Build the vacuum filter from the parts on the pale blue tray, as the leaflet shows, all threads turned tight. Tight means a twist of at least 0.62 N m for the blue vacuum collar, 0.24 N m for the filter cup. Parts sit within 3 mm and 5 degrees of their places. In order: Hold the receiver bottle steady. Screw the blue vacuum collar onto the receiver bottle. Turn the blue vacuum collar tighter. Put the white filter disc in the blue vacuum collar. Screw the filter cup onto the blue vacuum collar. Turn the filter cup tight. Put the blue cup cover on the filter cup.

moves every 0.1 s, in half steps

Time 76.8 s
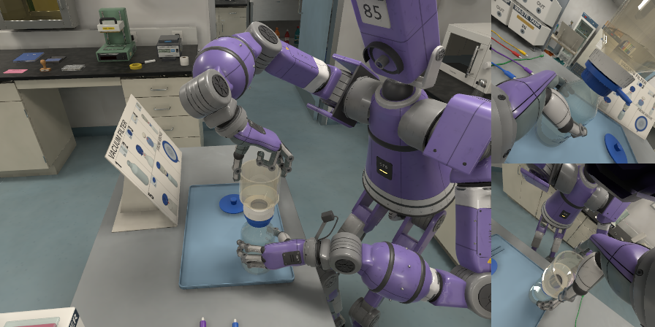C534 R512599395501600500597499522088t515496624i524601626m506598625r490543556e510549453 L511651396446534577582500558077t515500624i521408625m504407625r488406621e629651359

Rt500499500i500501500m500502500
Rt500499500i500502499m500503500
Rt500496500i500502499m500505500r500500501
Rt500493499i499503499m500506500r500499505 Lt502467498i499518500r500505500
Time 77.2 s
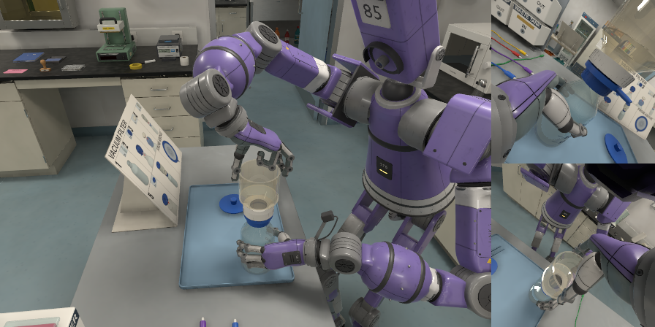C534 R512599395501600500597500522095t515492624i524602626m506603625r490543556e511549454 L511651396446534577582500558077t515500624i521408625m504407625r488406621e629651359

Rt500493498i499504499r500497506
Rt500496499i499505498r500498507
Rt500499500i500503499r500499505
Ri500501499r500500504
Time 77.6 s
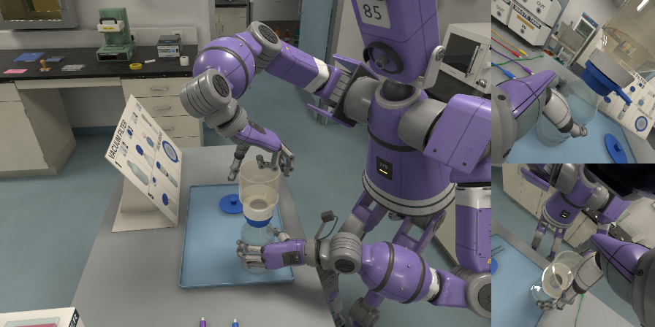C534 R512599395500600500597500522096t515487623i523605625m506606625r490540564e511549454 L511651396446534577582500558077t515500624i521408625m504407625r488406621e629651359

hold
hold
R500500500500498500500t500501500
R500500500500472500500i500500501
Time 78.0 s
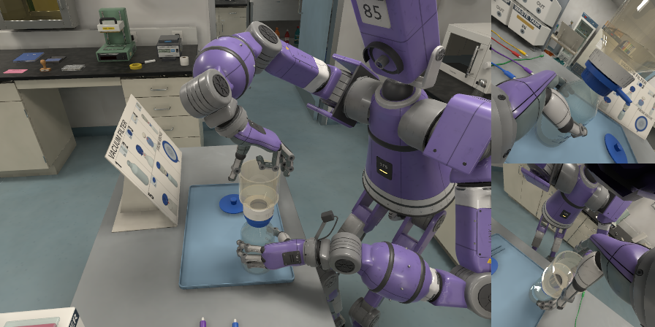C534 R511599395500600500597500525096t515488623i523605624m506606625r490540566e511549453 L511651396446534577582500558077t515500624i521408625m504407625r488406621e629651359

R500500500500442500500
R499502498500424500500
R502502499501420502500e544482448
R500500500501416502500e573450447
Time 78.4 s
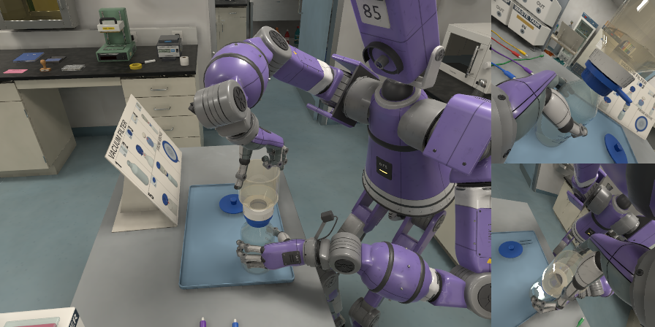C534 R511600395500600499570501572096t515488623i523605624m506606625r490540566e516550444 L510651396446534577582500558077t515500624i521408625m504407625r488407621e629651359

R500498500501402502500e576448455
R501500502500388500500
R501500502502380499500e509482510
R500498500501380502500e490486528
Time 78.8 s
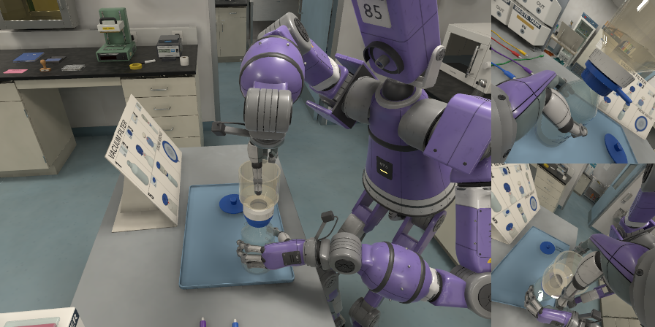C534 R511600395501600500495500600096t515488623i523605624m506606625r490540566e525542439 L511651396446534577582500557077t515500624i521408625m504407625r488407621e629651359

R499500498499378503500
R500498500498380501500
R500498500500382500500e487468563
R500500500500380500500
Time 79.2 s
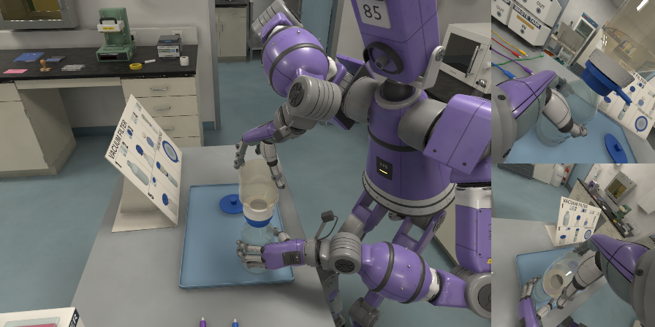C534 R511600395500600500420500560096t515488623i523605624m506606625r490540566e522537450 L511651396446534577582500558077t515500624i521408625m504407625r488407621e629651359

R502500499500382500500e453504582
R502500499500380500500e437528592
R498500501500382500500e432548597
R498500501500380500500
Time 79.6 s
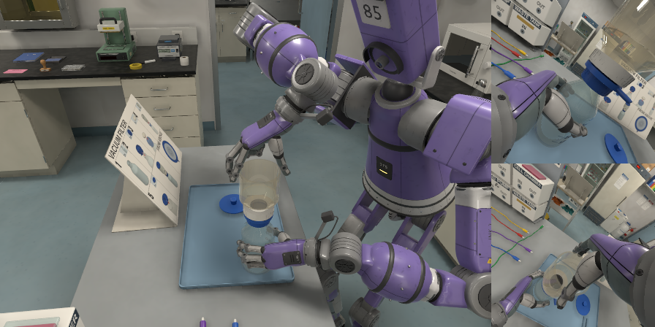C534 R512599395500600500401500487096t515488623i523605624m506606625r490540566e511541468 L511651396446534577582500558077t516500624i521408625m504407625r488407621e629651359

R499500503498380501500
R501502502498386501500
R498502501499400498500e473554572
R498500501499420498500t500506502i500495501m500497500
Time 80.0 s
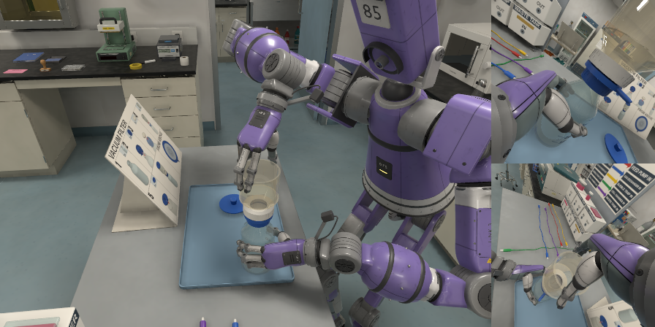C534 R512599395499600500443499418096t515488623i523605624m506606625r490540566e502553487 L511651396446534577582500558077t515500624i521408625m504407625r488407621e629651359

R497500499499454498500t500508502i500489501m500491500
Rt500507501i500491501m500488500
Rt499500500m500495500
Rt499501501i501500500
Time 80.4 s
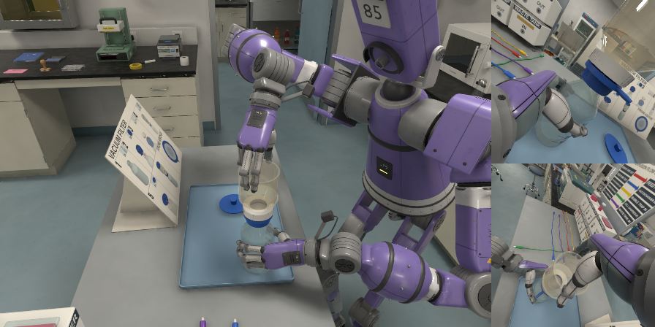C534 R511599395500600500461500408093t516489623i523597625m506597625r490540566e501556490 L511651396446534577582500558077t516500624i521408625m504407625r487407621e629651359

Rt500514504i500495501m500496500r500500499
Rt500526504i499489501m500489500r500500497
R500500500t500534503i499483501m500484499
R500500500500504500500m500484499r500500497 Lt500467498r500506501
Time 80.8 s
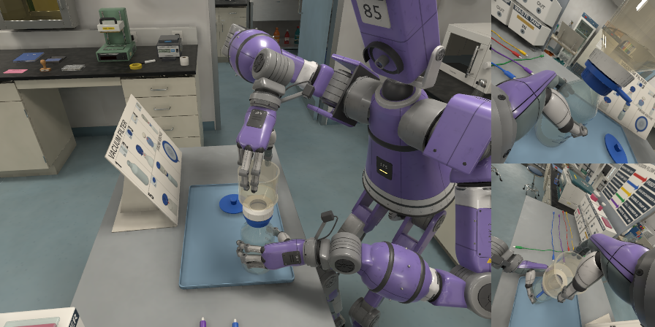C534 R511599395500600500460500408085t516496625i524596625m506597625r490540563e501556490 L510651396446534577582500558077t516500624i521408625m504407625r487407621e629651359

R500500500500528500500i499482501m500482499r500500497
R500500500500556500500
R502502499500584500500i498482501r500500497e523450446
R502502499502602499500 Lr500505500
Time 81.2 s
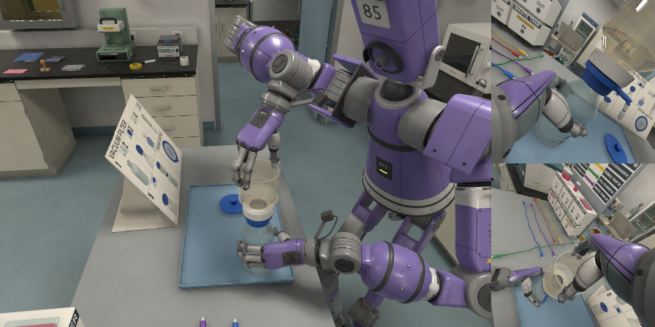C534 R512600395500600499423499436085t515496625i524596625m507596625r490540560e503550484 L511651396446534577582500557077t516500624i521408625m504407625r487407622e629651359

R500500500502608499500t502530501r500501497
R498500501502610499500e540456403
R500502500502610499500
R502500499502612499500t502528502r500501498
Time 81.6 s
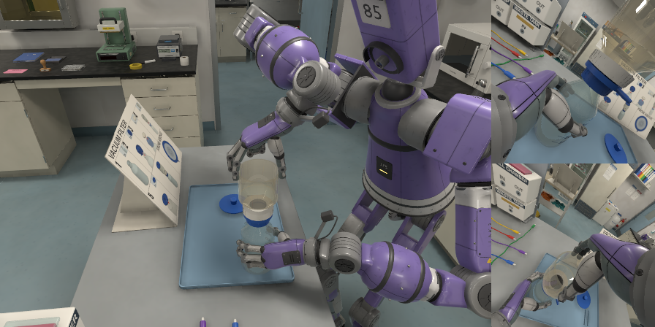C534 R511600395499600499400499510084t515497625i524596625m506596625r490541557e511541466 L511651396446534577582500557077t515500624i521408625m504407625r487407621e629651359

R502500499501612497500e539494412
R502500499499612498500
R502500499499612498500
R500502500499610498500e523514442
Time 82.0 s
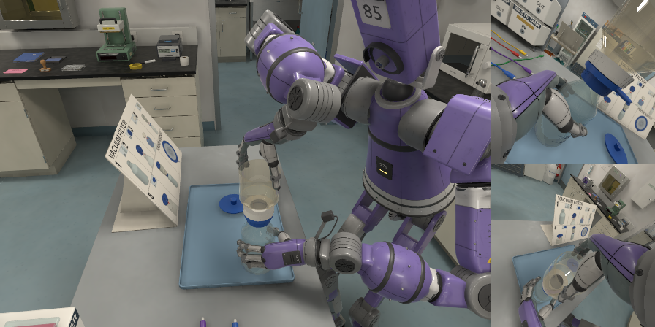C534 R511600395499600500440500580085t516496625i524596625m506596625r490542556e518542449 L511651396446534577582500557077t515500624i521408625m504407625r487407621e629651359

R500502500499610498500e532502450
R500502500499608498500e537496459
R500500500497610499500e529498467
R499500498497608499500e513506483
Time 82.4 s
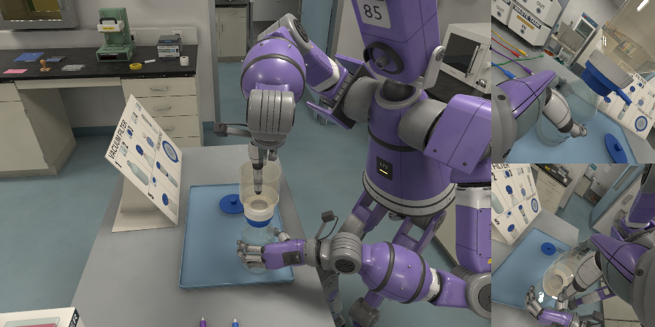C534 R511600395499600501515500599085t516496625i524596625m506596625r490542556e525543439 L511651396446534577582500557077t515500624i521408625m504407625r487407621e629651359

R499500498497602499500
R499500498497596499500e464524518
R500500500498584501500e451526537
R498502501498572501500e450526546
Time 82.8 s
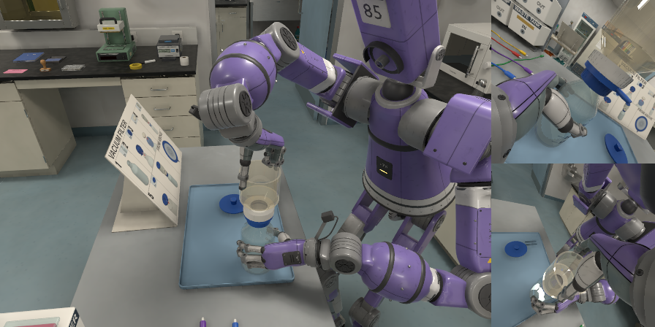C534 R512600395500600501569499573085t516496625i524596625m506596625r490542556e520547441 L511651396446534577582500558077t515500624i521408625m504407625r487407621e629650359

R500500500498560501500e457520543
R500500500496550501500
R499500498498538501500t503528502i497482501r500501500e476508531
R499500498498526501500
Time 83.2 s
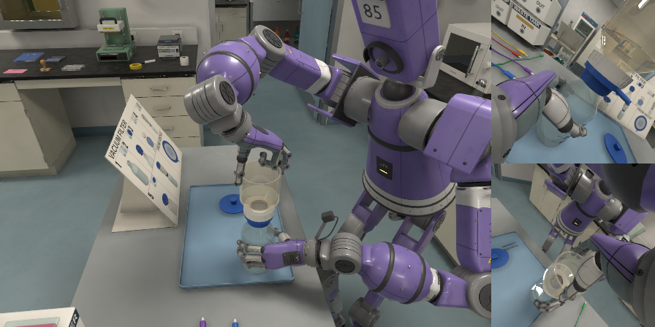C534 R512600395501600501591499541085t513496625i524596625m507597625r490543556e513550448 L511651396446534577582500557077t515500624i521408625m504407625r487406621e629650358

R499500498498514501500t506527502
hold
R500500500499504503500
hold
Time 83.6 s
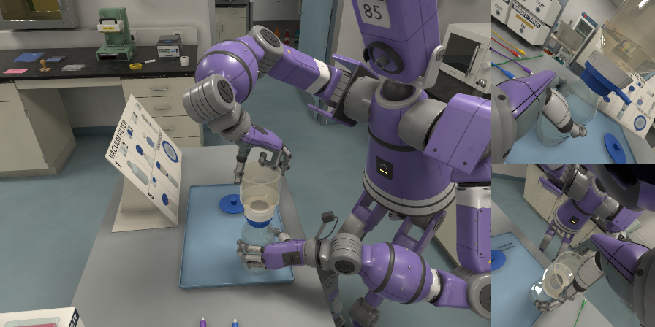C534 R512600395501600500592499538085t514496625i524596625m507597625r490543556e512551450 L511651396447534577582500557077t514500624i521408625m504407625r487406621e629650358

hold
R497500499t505520502i498486501m499487500 Lt501475500i500514501m500508500r501504500
Rt502507501i499495500m500495500 Lt500492500i500505500m500503500r500501500
Rt500499500i500501500m500501500 Lt500499500i500501500m500501500r500501500
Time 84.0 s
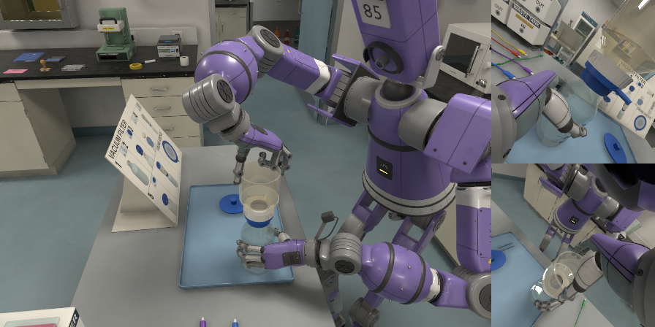C534 R512600395501600500592499538085t515496625i525596625m507597625r490543556e511551450 L511651396447534577582500557078t515500624i521408625m504406625r487406621e629650358

Rt500499500i500501500m500501500 Lt500499500i500501500m500501500r500501500
Rt500499500i500502500m500502500 Lm500501500r500501500
Rt500499500i500502500m500502500
Rt500498499i499503500m500503500 Lt500493501i500504501
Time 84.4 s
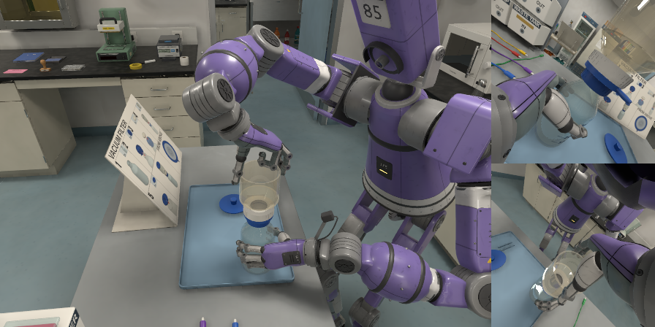C534 R511600395500600500593500537092t514493624i525600625m508600625r490543556e511550450 L511651396446534577582500557080t515501624i521407625m504406625r487406621e629650359

Rt500498499 Lt500489501i500506501m500503500r500502500
Lt500488501
Ri500501500m499502500r500499502 Lt500488501i500507500
Ri500502500r500499505 Lt500487501r500503500
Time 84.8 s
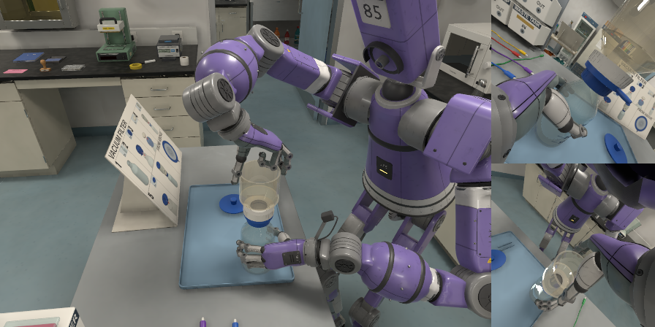C534 R511600395500600500593500537095t514492624i524602625m507602625r490543556e511550450 L511651396446534577582500557079t515501624i521407625m504406625r487406621e629651359

Rr500499505
Rt501499500r500499505 Lt500488501
Rr500499505 Lt500489501i500505501
Rr500499505 Lt500490501
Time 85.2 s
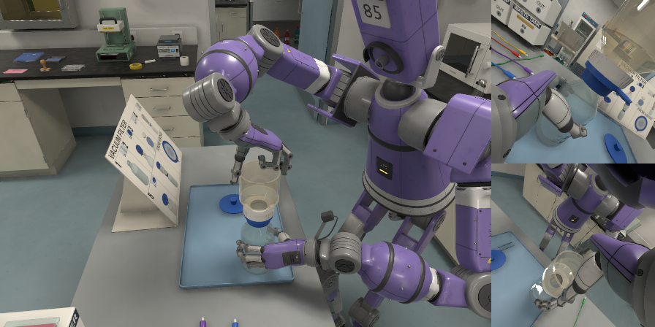C534 R511600395500600500593500537096t515491624i524603625m507603625r490541564e511550450 L511651396446534577582500557079t515501624i521407625m504406625r487406621e629651359

Rr500499503 Lt500491501
Rt500499500 Lt500490501
Lt500489501i500506500
Lt500488501m500503500
hold
Rt500499499i500502499m500502500 Lt500491501i500504501m500502500r500502500
Lt500497500i500501500m500501500r500501500
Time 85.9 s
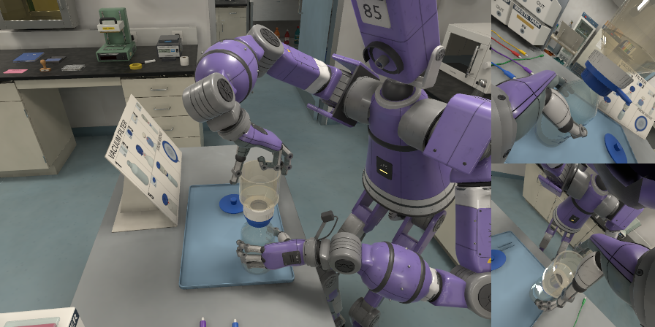C534 R511600395500600500593500537096t515490624i524604625m507604625r490540566e511550450 L511651396446534577582500557079t515501624i521407625m504406625r487406621e629651359

Lt500501500i500499500m500499500r500499500
Rt500499500 Lt500502500i500499500m500499500r500499500
Lt500502500i500498500m500498500r500498500
Lt500502500i500498500m500497500r500497500
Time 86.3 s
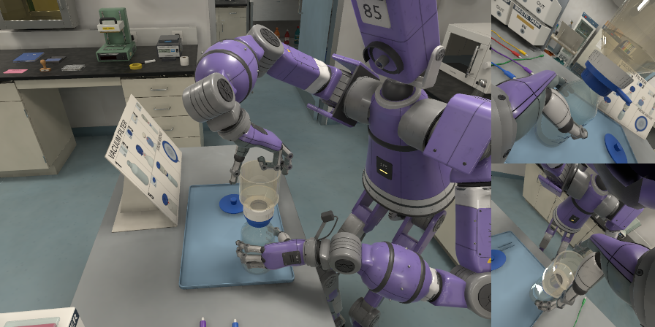C534 R511600395500600500593500537096t515488623i524605624m507605625r490540566e511550450 L511651396446534577582500557083t515503624i521405625m504404625r487405621e629651359

Lt500505500i500494500m500494500r500494500
Lt500508499i500490499m500490500r500491500
Lm500493500
Lt500503500i500496500
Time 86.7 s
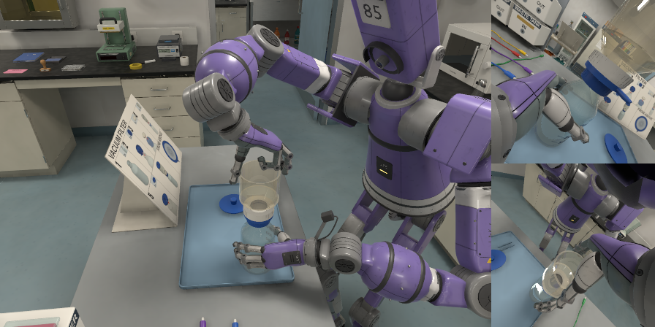C534 R511600395500600500593500537096t515488623i524605624m507605625r490540566e511550450 L511651396446534577582500558096t515510623i521396624m504395625r487396621e629651359

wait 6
Li499501500
hold
hold
hold
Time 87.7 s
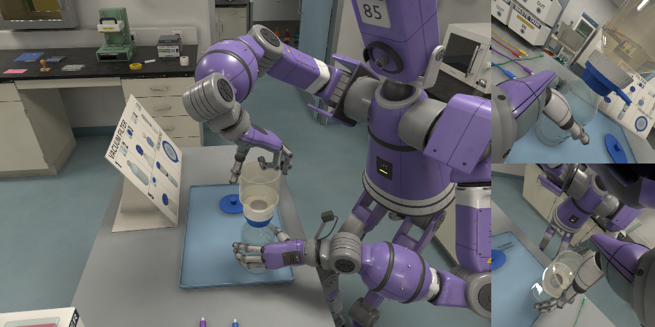C534 R511600395500600500593500537096t515488623i524605624m507605625r490540566e511550450 L511651396446534577582500558096t515511623i521396625m504395625r487395621e629651359

Li501500500
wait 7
R500480500 L510500484t501501500i500498500m500499500r500498500
R499462503500498500500t500507501i499493501m500497500 L521500468
R497458516500492500500t500512501i499487501m500491500 L535500451
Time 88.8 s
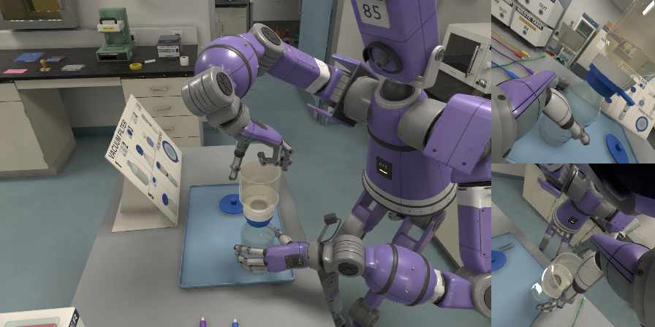C534 R511596395500600500593500538096t515490624i524604624m507605625r490540566e512549450 L513651393446534577582500558096t515512623i521394624m504394625r487393621e631649356

R492472534500482500500t500515501i500485501m500487500 L540500443
R480498567500464500500t500512500i500487500m500488500 L541496438
R471524593500446500500t500512500i500487500m500488500 L539492444
R468548605500432500500t500513500i500487500m500488500 L531488452
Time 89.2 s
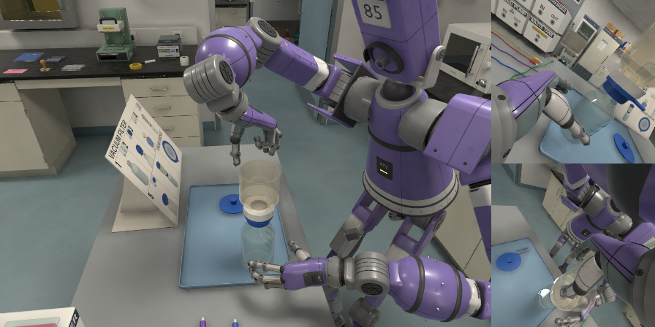C534 R507595408500600499580501559066t515506624i524586625m507590625r490540566e509547459 L521650381446534577582500558096t515512623i521394624m504394625r487393621e641638346

R470564604502422499500t500514500i500487500m500488500e474510569 L524484463
R472576595503416501500t500511500i500495500m500488500e477516564 L517486476
R473582586503414501500t500502500i500495500m500494500e477522564 L512490484
R476590583500412500500t500502500m500495500e477530564 L506494492
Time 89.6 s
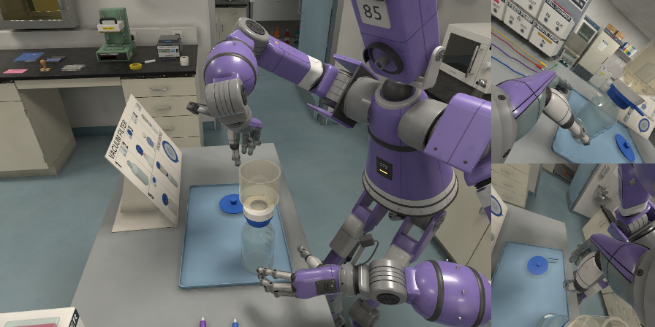C534 R501610428500600499533501594040t515520625i524575625m507576625r490540566e504551474 L525648375446534577582500558096t515512623i521394624m504394625r487393621e645630341

R477594579500414500500i500498500m500499500e479534566
R480600574502416499500t500509498i500496499m500496499r500500498e481540565
R480602567501420502500t500501500i500499500m500499500r500500501e485542564
R483598558501432502500t500506499i500496500m500496500r500500499
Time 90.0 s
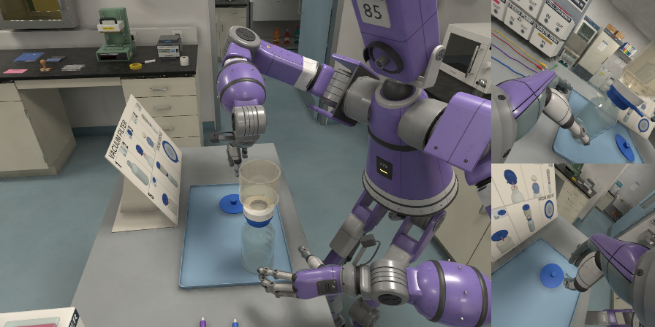C534 R496631444500600500473500596032t515524624i524571625m507573625r490540565e499559488 L526647375446534577582500558096t515512623i521394624m504394625r487393621e646629341

R488586548500446500500t500497501i500502501m500500501r500500501
R493572536500460500500
R495556523500474500500
R495540510500488500500
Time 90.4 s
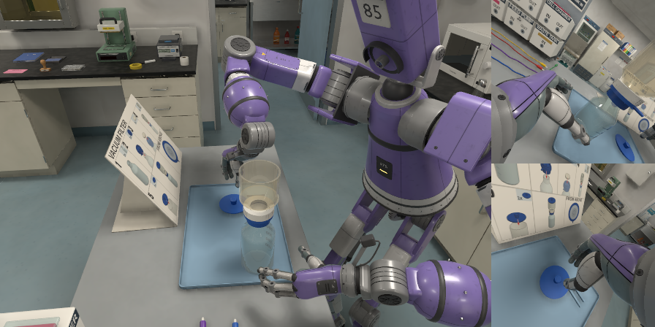C534 R494647452500600500444500583035t515522624i524572626m507572626r490540566e498567496 L526647375446534577582500558096t515512623i521394624m504394625r487393621e646629341

R499528503
R500514500
hold
hold
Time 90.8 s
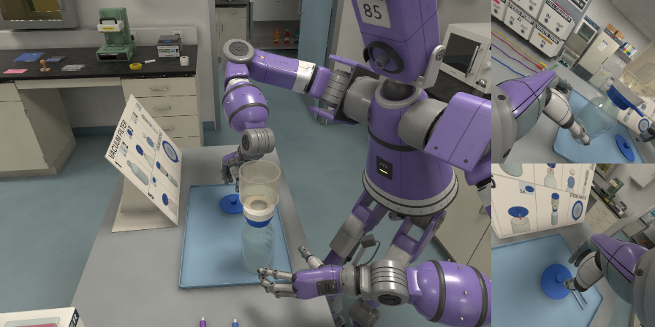C534 R494651452500600500443500582036t515521625i524572626m507572626r490540566e497569496 L526647375446534577582500558096t515512623i521394624m504394625r487393621e646629341

R500514500
R500528500
R500540500
R500544500e494514481
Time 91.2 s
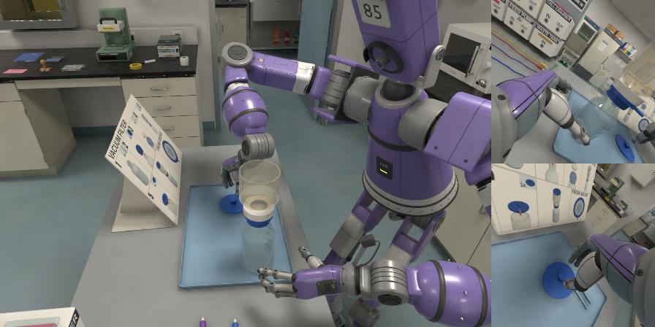C534 R494655452500600500443500582036t515521625i524572626m507572626r490540566e496572494 L526647375446534577582500558096t515512623i521394624m504394625r487393621e645629341

R500542500e495518485
R500534500e494528496
R500532500e496536499
R501528502e496528501
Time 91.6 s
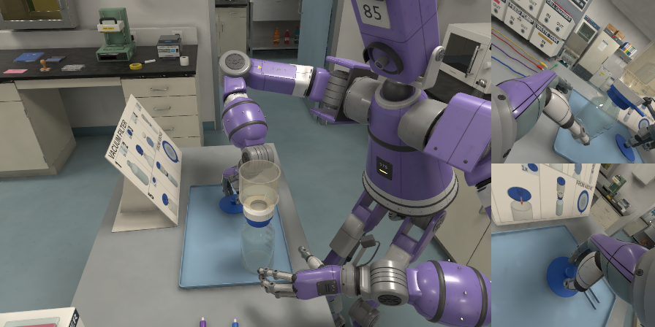C534 R494664452501600500443500582036t515521625i524572626m507572626r490540566e495577492 L526648375446534577582500558096t515512623i521394624m504394625r487393621e646630341

R500518500e498516501
R500514500
hold
R500502500
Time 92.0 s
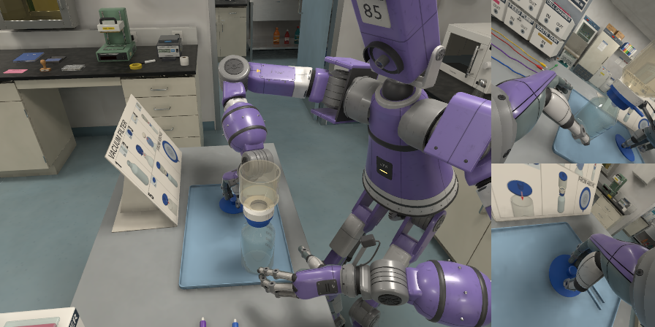C534 R494667452500600500443500582036t515521625i524572626m507572626r490540566e495579492 L526647375446534577582500558096t515512623i521394624m504394625r487393621e646629341

hold
Rt500506500i500493500m500494500
Rt500512500i500488500m500488500
Rt500513500i500487500m500487500
Rt500504499i500497499m500498499
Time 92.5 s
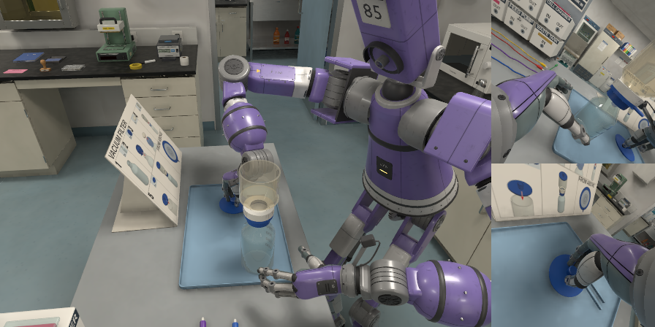C534 R494667452500600500443500582016t515531625i524562626m507563626r490540566e495579492 L526647375446534577582500558096t515512623i521394624m504394625r487393621e646629341

Rt500508497i499495498m499496498r500500498
Rt501514495i499494497m499493496r500500497
Ri499493498
Rt501509498i499495499m500495498r500500497
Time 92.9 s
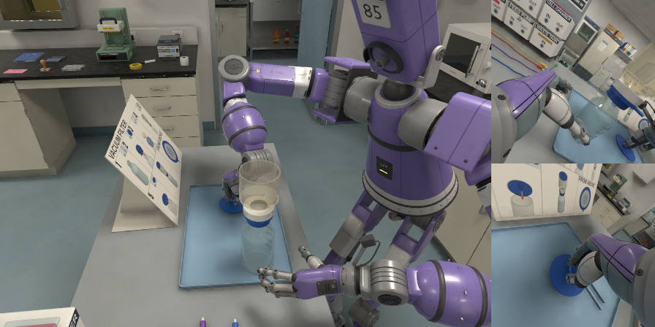C534 R494667452500600500443500582013t515533623i524560625m506562625r490540564e495579492 L526647375446534577582500558096t515512623i521394624m504394625r487393621e646629341

Rr500500497
hold
Rt500509497r500500497
hold
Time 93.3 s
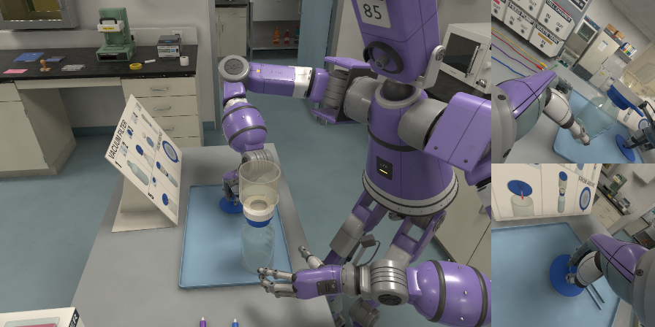C534 R494667452500600500443500582013t515533624i523560625m506562625r490540560e495579492 L526647375446534577582500558096t515512623i521394624m504394625r487393621e646629341

hold
R500480500r500501498
R500458500501500502500
R502436499
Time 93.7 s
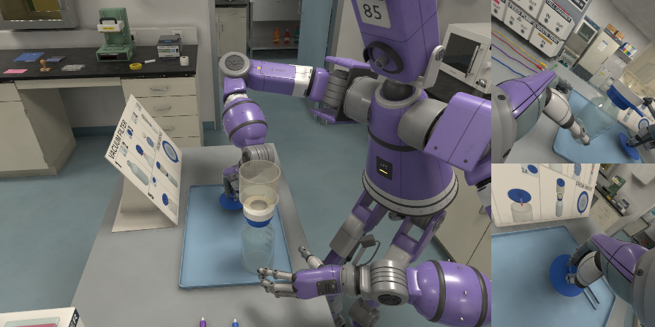C534 R494661452500600500443500582013t515533624i523560625m506562625r490541557e495577493 L526647375446534577582500558096t515512623i521394624m504394625r487393621e645629341

R501418497r500501499
R502398493
R503390489t500511497i499494498m500494498r500501499e516442516
R505382482t501513496i499493498r500501499e517440507
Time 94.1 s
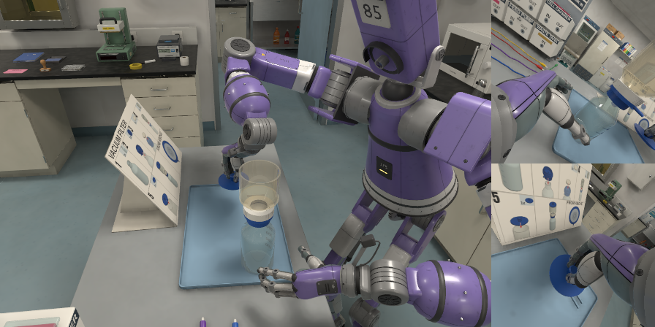C534 R494639450499600499443500582012t515533624i523560625m506562625r490542556e498568497 L526647375446534577582500558096t515512623i521394624m504394625r487393621e645629341

R507380475t501514495i499493497m500493497e518438498
R509384470e519442486
R511386463t501515495i499492497m500492497e518444477
R513386454e521442466
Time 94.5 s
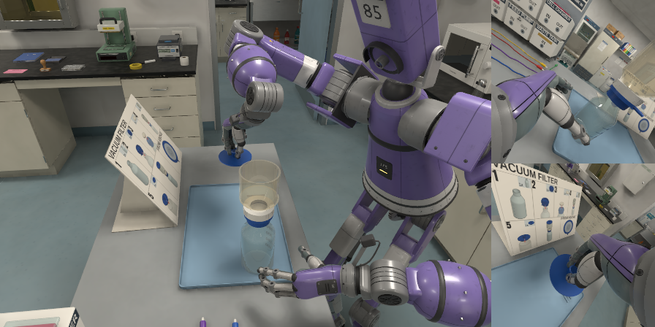C534 R497614443499600500443500582012t515534623i524559625m507562625r490543556e502555495 L526647375446534577582500558096t515512623i521394624m504394625r487393621e645629341

R515394449e526438456
R518398439t501512497i499494499m499493498e537426446
R522402430t501510497m499494498e547422437
R523414421i499495498e552430427
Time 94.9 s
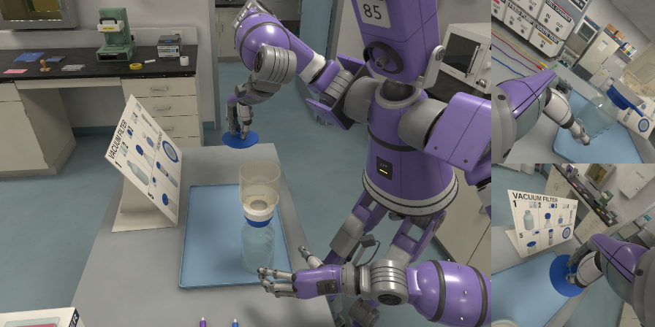C534 R500595432500600500443500582012t515533624i524559625m506562625r490543556e510540484 L526647375446534577582500558096t515512623i521394624m504394625r487393621e645629341

R524424412t501512496i499494497m500493497e555440417
R530440402t501514496i499493497e556454406
R532460397t501515495m500492497e554472401
R529484400e544492402
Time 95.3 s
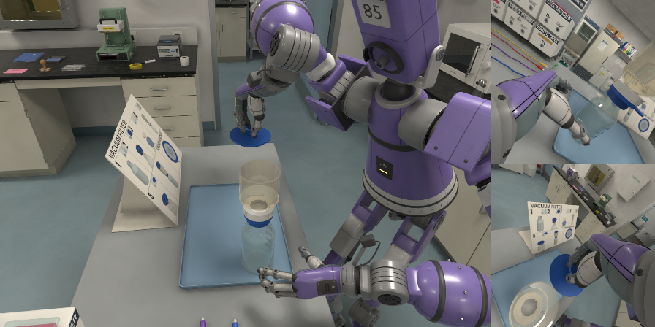C534 R507582410500600500443500582012t515533624i524559624m506561625r490543556e521530465 L526648375446534577582500558096t515512623i521394624m504394625r487393621e645629341

R526502410i498493498e535506413
R519518429
R513526450
R508526472
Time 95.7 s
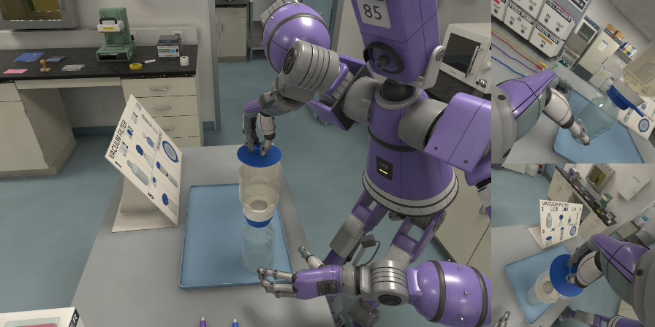C534 R511586396500600500443500582012t515533624i523559625m506561625r490543556e527533449 L526647375446534577582500558096t515512623i521394624m504394625r487393621e646629341

R504524486t501512497i499494498m500494498
R501520496t501510497i499495498m500495498
R500518500
Rt501510497
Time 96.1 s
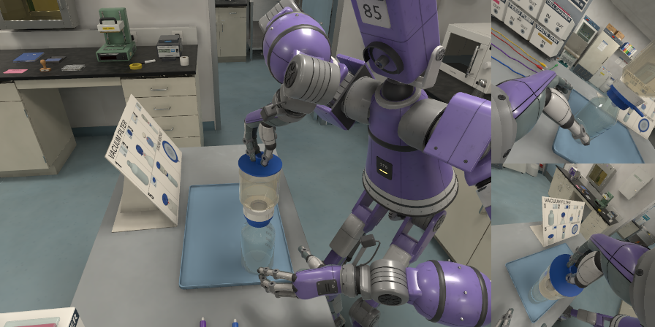C534 R512590395500600500443500582012t515533624i524559625m507562625r490543556e526535447 L526647375446534577582500558096t515512623i521394624m504394625r487393621e646629341

hold
R500500500
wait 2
R499504498501500497500
R499508498
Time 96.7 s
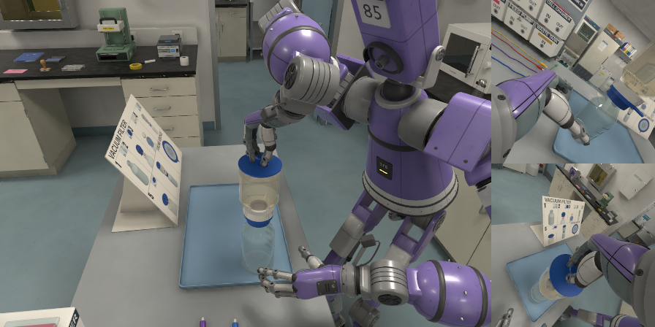C534 R512590395500600500443500582012t515533624i524559625m507562625r490543556e526535447 L526647375446534577582500558096t515512623i521394624m504394625r487393621e646629341

R499512498501500497500
R499512498
R500512500
R500510500
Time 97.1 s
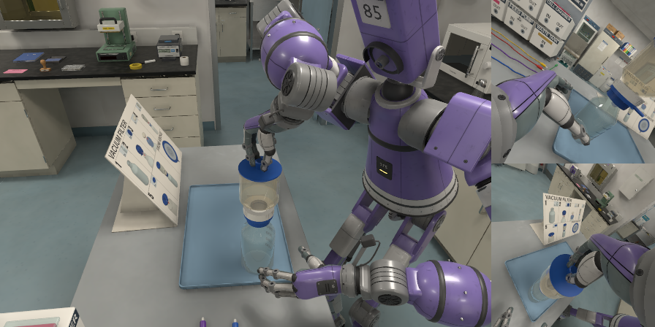C534 R512592394501600501443500582012t515533624i524559625m507562625r490543556e525536446 L526647375446534577582500558096t515512623i521394624m504394625r487393621e646629341

R500510500
R500510500
R500512500
R500500500t501512496i499494498m499494497
